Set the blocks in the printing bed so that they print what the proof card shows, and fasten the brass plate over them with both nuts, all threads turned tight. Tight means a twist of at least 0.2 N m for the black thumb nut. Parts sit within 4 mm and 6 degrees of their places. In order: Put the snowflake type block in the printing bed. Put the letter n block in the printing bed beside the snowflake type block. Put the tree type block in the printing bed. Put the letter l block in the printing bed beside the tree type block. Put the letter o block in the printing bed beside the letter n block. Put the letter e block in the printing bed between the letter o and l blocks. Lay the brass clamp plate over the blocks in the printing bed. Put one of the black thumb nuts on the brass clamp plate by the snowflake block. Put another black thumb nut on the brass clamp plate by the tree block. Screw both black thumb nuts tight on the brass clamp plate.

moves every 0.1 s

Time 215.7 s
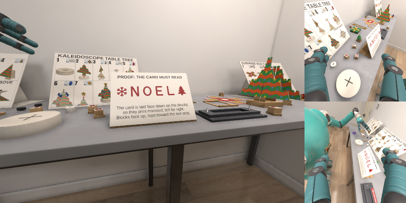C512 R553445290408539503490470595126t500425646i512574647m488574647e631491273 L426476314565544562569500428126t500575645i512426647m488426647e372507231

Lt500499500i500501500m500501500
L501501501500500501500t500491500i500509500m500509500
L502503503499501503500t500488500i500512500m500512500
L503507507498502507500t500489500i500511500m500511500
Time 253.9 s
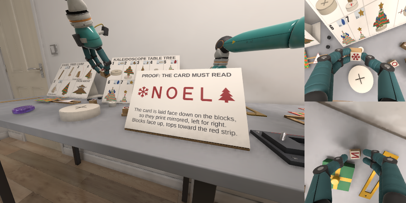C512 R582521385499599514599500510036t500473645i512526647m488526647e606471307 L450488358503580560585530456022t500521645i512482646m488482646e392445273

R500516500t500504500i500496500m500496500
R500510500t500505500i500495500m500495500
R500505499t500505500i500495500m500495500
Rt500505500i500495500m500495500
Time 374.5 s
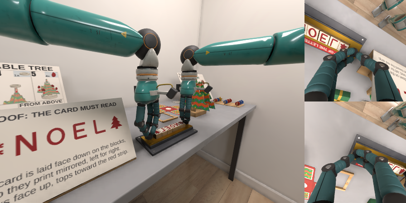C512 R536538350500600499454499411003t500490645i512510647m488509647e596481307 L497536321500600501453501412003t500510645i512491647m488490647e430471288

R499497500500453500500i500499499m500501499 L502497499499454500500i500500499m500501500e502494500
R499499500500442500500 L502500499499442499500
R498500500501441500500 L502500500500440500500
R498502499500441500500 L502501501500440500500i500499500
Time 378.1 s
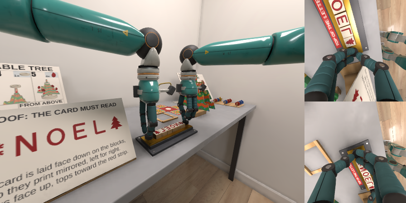C512 R535538350501600499541499409002t500490645i512509647m488509647e596481307 L498536321500600501539501408003t500510645i512491647m488490647e431470289

R498500499500440500500 L501500501499440500500m500501500
R499501498500441500500 L501500501499441500500
R500501498500441500500 L501501501500440500500
R500500498500441500500 L501501502500440500500
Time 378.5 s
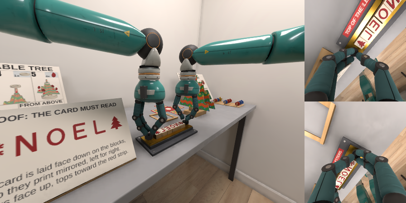C512 R535538350501600499597499474002t500490645i512509646m488509647e595480307 L499536322500600501596500474003t500510645i512491647m488490647e432470289

R500500498500440500500 L500500502500441500500
R500500498500440500500 L500500501500441500500e501496500
R500501498500444500500 L500501502500444500500
R500505499500465500500 L499505501500465500500
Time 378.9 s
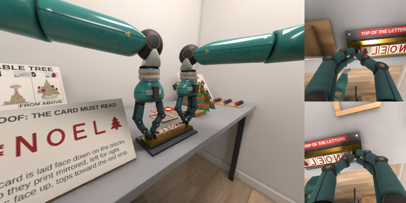C512 R535538349501600500584500554002t500490645i512509646m488509647e596479307 L499536323500600501585499553003t500510645i512491647m488490647e432470289

R501509500500492500500 L500509500500492500500
R500507501500523500500 L500506499500523500500
R500505502500547501500 L501505499500547500500
R499505502499559501500i500501501e499502501 L501505499500559500500
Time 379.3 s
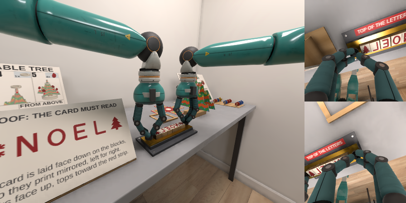C512 R535539350501600500596500526002t500490645i512508646m488509646e596480307 L499537322500600501597500525002t500510645i512490646m488492646e432471289

R500505502499561500500 L501505499500561500500m500498501
R500505502500561500500i500502501 L500505499500562500500
R500505502500561500500m500500501 L500505499500562500500i500501501m500498501
R500505502500561501500 L500505499500561500500
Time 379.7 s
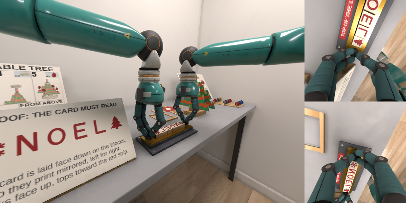C512 R535539350501600499574499432002t500490645i512509646m488510646e596480307 L498537322500600502573502431002t500510645i512490646m488492646e432471289

R501505501500561501500i500503501 L499505499499561500500i500501501m500497501
R501505501500562500500m500500501 L499505499499562500500i500501501
R501505501499562500500i500503502 L499505499499562500500
R501505501500561500500m500500502 L499505500499561500500
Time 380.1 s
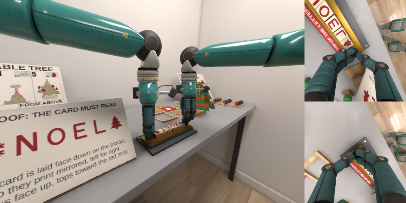C512 R536539351500600499493499400003t500490645i512509646m488510646e596482307 L498537322500600502492502400002t500510645i512491646m488491646e431471289

R501504500500556500500 L499504500499557500500m500497501
R500501500500536500500 L499500499499537500500
R500497501500510500500 L500497499499510500500i500499501m500497502
R499497501500479500500 L501496499499478500500m500499501
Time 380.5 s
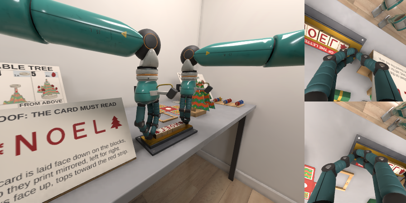C512 R536538350500600499454499411003t500490645i512511648m488510648e596482307 L497536321500600501453501412003t500510645i512491647m488489647e430471289

R498497501500454500500i500500499m500500499 L502497499500454500500m500501500e502494500
R498499500500443500500i500499499 L502499500500443500500i500500499m500502499
R498500499500440500500i500498499 L502500500500440500500m500502499
R499502499500440500500 L502501501499440500500
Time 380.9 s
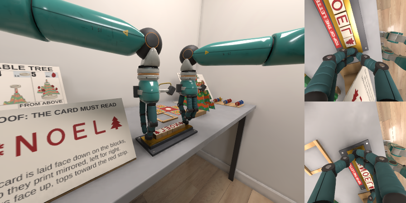C512 R535538350501600499540499408003t500490645i512510647m488509647e596481307 L498536321500600501539501408003t500510645i512491646m488490647e431469289

R499500499500441500500 L501501501499441500500
R498500499500440500500 L501500501500440500500
R498500499500440500500 L501500501500440500500
R499500498500440500500 L501500502500440500500
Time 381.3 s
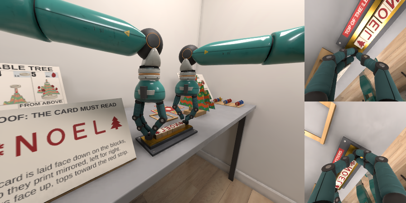C512 R535538350501600499593499464003t500490645i512510647m488509647e595480307 L499536322500600501593500463003t500510645i512491646m488490647e432470289

R500500498500440500500 L500501502500441500500
R501501498500441500500 L500501502500441500500
R501501498500444500500 L499500502500444500500e501497500
R500500499500465500500 L499500501500465500500
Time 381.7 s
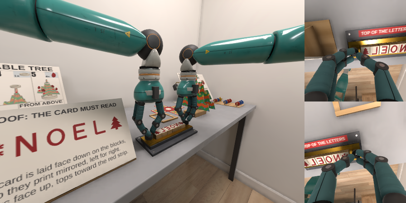C512 R535538349501600500584500554003t500490645i512509647m488509647e596479307 L499536322500600501585499552003t500510645i512491646m488490647e432470289

R500500500 L500500501500487500500
L500501500
hold
R500501500500500500500
R500505500 L500505500
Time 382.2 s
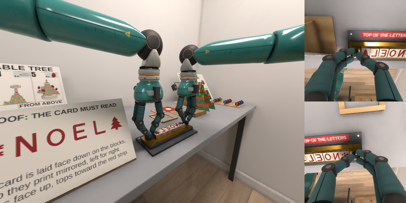C512 R535538349501600500582500557003t500490645i512509647m488509647e596479307 L499536323500600501582499557003t500510645i512491646m488490647e432469289

R500508500500504500500 L500508500500504500500
R500507501500525500500 L501507499500525500500
R499505501500547501500 L501505499500548500500
R499505501499558501500e499502501 L501505499500559500500i500500501
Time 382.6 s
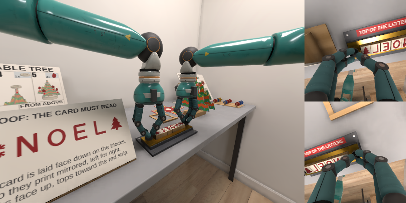C512 R535540350501600500597499525002t500490645i512508646m488509646e596481307 L499538322500600501597500524002t500510645i512490646m488492646e432470289

R499505502499560501500i500502501 L501505498500560500500
R500505502499560500500 L500505498500560500500m500498501
R500505502500561500500 L500505499499561500500
R500505501500561500500 L500505499499561500500
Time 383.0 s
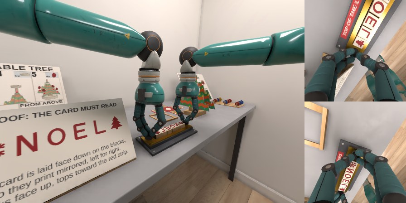C512 R535539350501600499586499450002t500490645i512508646m488510646e595481307 L498537322500600502586501449002t500510645i512490646m488492646e432470289

R501505501500560500500i500503501 L499505499500561500500
R501505501500560500500 L499505499500561499500m500497501
R501505501500561500500 L499505499499561500500m500497502
R501505501500560501500m500499501 L499505499499560500500
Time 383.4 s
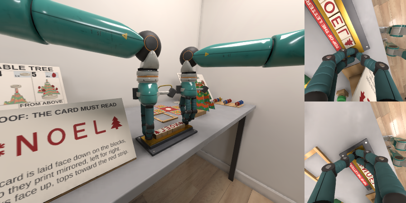C512 R536539350501600499504499400003t500490645i512509646m488510646e596482307 L498537322500600502503502400002t500510645i512491646m488492646e431471289

R501504500500556500500 L499504499499557500500
R500500501500536500500 L500500499499536500500i500500501m500496502
R500497501500510500500 L500497499499510501500i500500501
R500496501500478500500 L501496499499478500500e501493500
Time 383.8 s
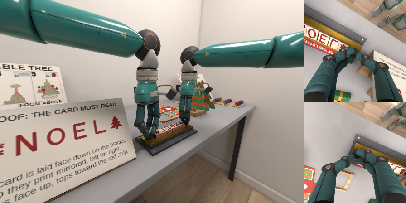C512 R536539350500600499454499411003t500490645i512511647m488509647e596483306 L497537321500600501453501412003t500510645i512490647m488489648e430470288

R499497500501453500500i500499500 L502498499500454500500m500500499
R498499500501443500500 L502500500500443500500i500500499m500502499
R498500500500440500500 L502500500500440500500
R498500500500441500500m500500499 L502500501499441500500
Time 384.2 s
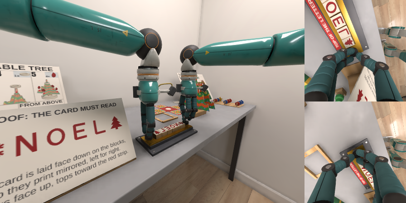C512 R535538350500600499530499404003t500490645i512510647m488509647e596481307 L498536321500600501528501404003t500510645i512491647m488490647e431469289

R498501499500440500500 L502500501499440500500
R498501498500440500500 L501500501500440500500
R499500498500440500500 L501500501500440500500
R500500498500440500500 L500500502500440500500
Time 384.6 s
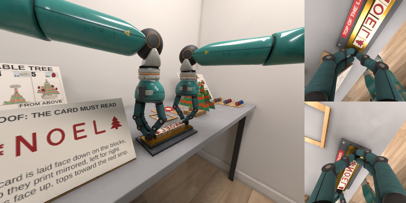C512 R535538350500600499588499453003t500490645i512510647m488509646e596481307 L499536321500600501588500452003t500510645i512490646m488490647e432469289

R500500498500440500500 L500501502500440500500
R500500498500440500500 L500501502500440500500
R500501499500444500500 L500501502500444500500e501497500
R500505499500465500500 L500505501500465500500
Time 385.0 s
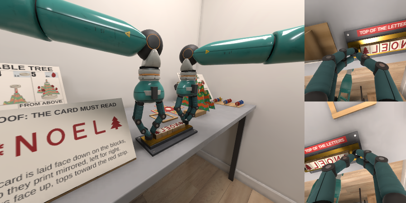C512 R535538349501600499588500548003t500490645i512510647m488509646e596480307 L499536322500600501588499547003t500510645i512490646m488490647e432469289

R500508500500492500500 L500508500500492500500
R500507501500523500500 L500507499500523500500
R500505501500547500500e500501500 L500505499500547500500
R500505502499559500500m500500501 L500505499500559500500
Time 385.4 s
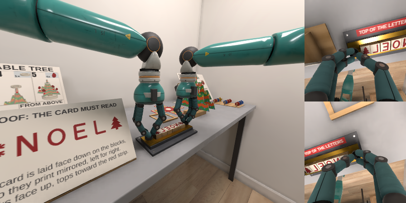C512 R535539350501600500593499536002t500490645i512508646m488509646e596480307 L499538322500600501594499535002t500510645i512490646m488492646e432469289

R500505502499561500500 L500505499500561500500m500498501
R500505501500561500500 L500505499500561500500i500501501
R500505501500561500500i500503501 L500505499500561500500m500497501
R500505502500561501500 L499505499500561500500
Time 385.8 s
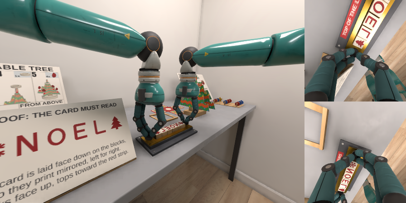C512 R535539350501600500587499450002t500490645i512508646m488509646e595481307 L498538322500600501586501449002t500510645i512490646m488492646e432470289

R501505502500561501500i500503501m500501501 L499505499500562500500
R501505501500561500500 L499505499499562500500m500496502
R501505501500561500500m500500501 L499505499499561500500
R501505500500561500500i500503501 L499505500499561500500i500500502
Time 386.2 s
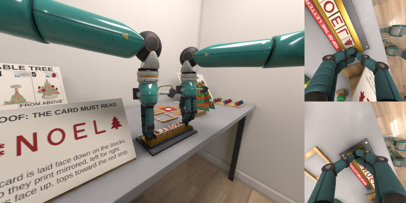C512 R536539351501600499516499401003t500490645i512509646m488510646e596483307 L498537322500600501514501401002t500510645i512491646m488492646e431470289

R501504500500557500500 L499504500500558500500m500496502
R500500501500537500500 L500500499499537500500i500499502
R500497501500510500500 L500497499499510500500m500496502
R499496501500478500500i500501501 L501497499499478500500m500498501e501494500
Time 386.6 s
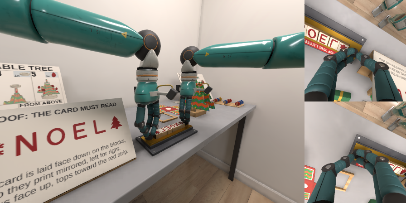C512 R536539350501600499454500411004t500490645i512511647m488510647e596483306 L497537321500600501453501412004t500510645i512491648m488488648e430470288

R499497500500454500500i500499500 L501498499500454500500i500499499m500501499
R498499500500443500500i500498499m500500499 L502499500500443500500i500500499m500502499
R498501500500440500500i500498499 L502500500499440500500i500500499m500502499
R498501500500440500500 L502500501499440500500
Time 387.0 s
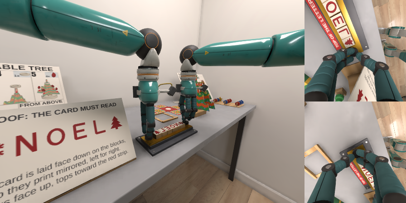C512 R535538350501600499530499405003t500490645i512510647m488510647e595482307 L498536321500600501529501404003t500510645i512490647m488489647e431469289

R499500499500440500500 L502500501500440500500
R499500498500440500500 L502500501500440500500
R499500498500440500500 L501501501500440500500
R499500498500441500500 L500501502500441500500
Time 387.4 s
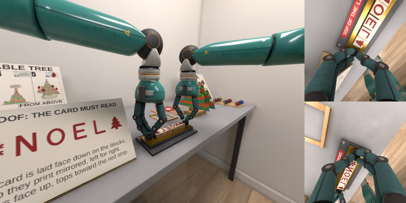C512 R535538350501600499589499454003t500490645i512510647m488510646e595481307 L499536322500600501588500453003t500510645i512491647m488490647e432469289

R500500498500441500500 L500500502500441500500e501496500
R500501498500440500500 L500500502500440500500
R501501499500444500500 L499500502499444500500
R501500499500466500500 L499500501499466500500
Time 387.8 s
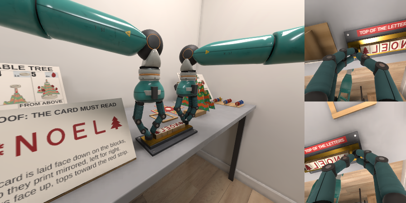C512 R535538349501600499588500548003t500490645i512510647m488510646e596480307 L499536322500600501588500547003t500510645i512491647m488490647e432468289

R500500500500488500500 L500500500500488500500
hold
hold
R500505500 L500505500500500500500
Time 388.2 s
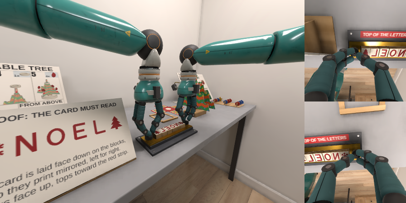C512 R535538349501600500582500557003t500490645i512510647m488510646e596480307 L499536322500600501583499556003t500510645i512491647m488490647e432468289

R500509500500504500500 L500509500500504500500
R500507500500525500500e500501500 L500507499500525500500
R499505501499547500500 L500505499500547500500
R499505501499558500500i500501501m500500501 L500505499500558500500
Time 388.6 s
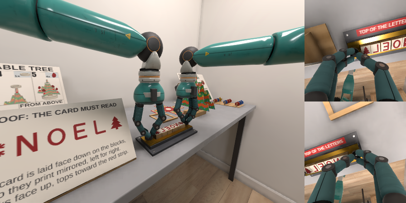C512 R535539350501600500597499525002t500490645i512509646m488510646e596480307 L499537322500600501597500524002t500510645i512491646m488491646e432469289

R499505501500560500500 L500505499500560500500
R500505501500560501500 L500505499500560500500
R500505502500560501500m500499501 L500505499500561499500
R500505501499560500500 L500505499500561499500
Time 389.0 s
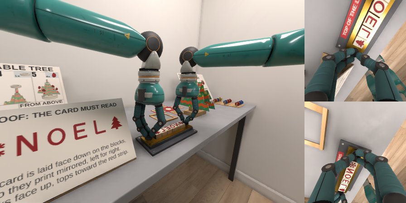C512 R535539350500600500586499450003t500490645i512509646m488510646e596482307 L498537322500600501586501449002t500510645i512491646m488491646e432469289

R501505501499561500500i500502501 L500505499500561500500
R501505501500561501500m500499501 L500505499499561500500m500498501
R501505501500561500500 L500505499499561500500
R501505501500560500500 L500505499499561500500e500500500
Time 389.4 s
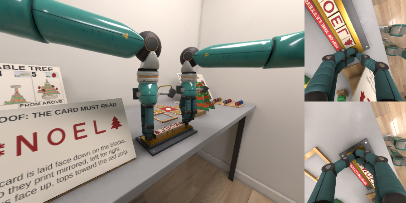C512 R536539350501600499503499400003t500490645i512509646m488510647e596483307 L497538322500600502503502400002t500510645i512491646m488491646e431470289

R501504501500556500500 L500504499500557500500
R501501501500536500500 L500500499499536500500
R500497501500509500500 L500497499499509500500m500498501
R499496501501478500500 L501496500499478500500
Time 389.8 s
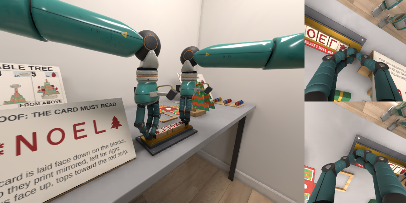C512 R536539350500600499453499412003t500490645i512510647m488509647e596484307 L497537321500600501452501412003t500510645i512490647m488490647e430469289

R498497500501454500500i500499500 L502497500500454500500m500501500
R498500500500442500500m500500499 L502499499500443500500
R498500500500440500500 L502501500500440500500
R498500499500440500500 L502501501499440500500
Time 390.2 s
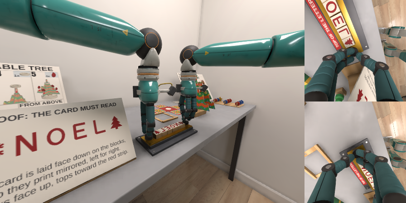C512 R535538350500600499519499402003t500490645i512510647m488509647e595482307 L498536321500600501518501402003t500510645i512490647m488490647e431468289

R499500499500441500500 L502500501499441499500
R499501499500440500500 L501500501500440500500e501496500
R499501498500440500500 L501501501500440500500
R500500498500440500500 L501500502500440500500
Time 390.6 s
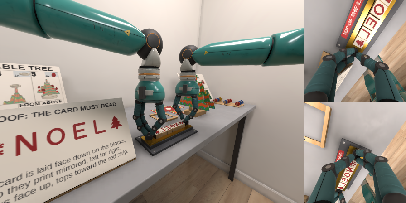C512 R535538350500600499589499454002t500490645i512510647m488509646e595481307 L499536322500600501588500452003t500510645i512490647m488491647e432468289

R500500498500441500500 L500500502500440500500
R500500498500440500500e501494500 L499500502500440500500
R500501498500444500500 L499501502500445500500
R500505499500465500500 L500505501500465500500
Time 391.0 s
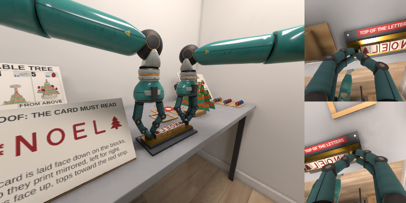C512 R535538349501600499587500548002t500490645i512510647m488509646e596479307 L498536323500600501588499547003t500510645i512490647m488491647e432467289

R500509500500492500500 L501509500500492500500
R500507501500523500500 L500506499500523500500
R500505501500547500500i500501500 L500506499500547500500
R500505502499558500500 L500505499500558500500m500498500
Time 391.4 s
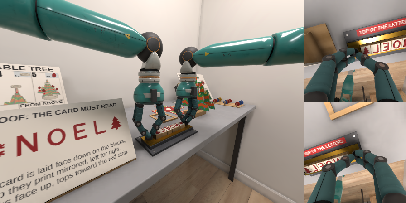C512 R535540350501600500593499536002t500490645i512508646m488509646e596481307 L499538322500600501594500535002t500510645i512490646m488492646e432468289

R500505502499561501500 L501505499500561500500
R500504502500561501500i500503501m500501501 L500505499500561500500m500497501
R500505501500561500500i500503501m500500501 L500505499499561500500
R500505501500561500500 L499505499499562500500
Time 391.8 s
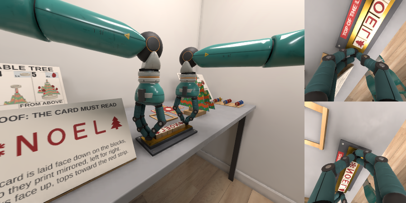C512 R535540350501600500581499441002t500490645i512508646m488510646e596482307 L498538322500600501580501440002t500510645i512491646m488491646e432469289

R501505501500561500500i500503501 L499505499500561500500
R501505501500561500500 L499505499500561500500e498500500
R501505501500561500500i500503502m500500502 L499505499499561500500
R501505501500561501500i500503502e501502499 L499505499499561500500m500497502
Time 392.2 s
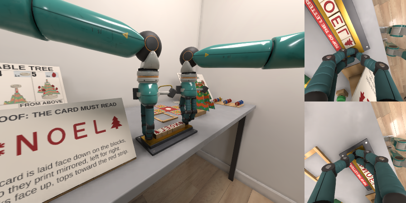C512 R536539351501600500504500400002t500490645i512509646m488509646e596484307 L498537322500600502504502400002t500510645i512491646m488491646e431468289

R501504500500557501500 L499504499499558500500
R501501500500536500500 L500500499499537500500i500499501
R500497501499510500500m500501501 L501497499499510500500m500497502
R499496501500479500500 L501496500499478500500m500497501
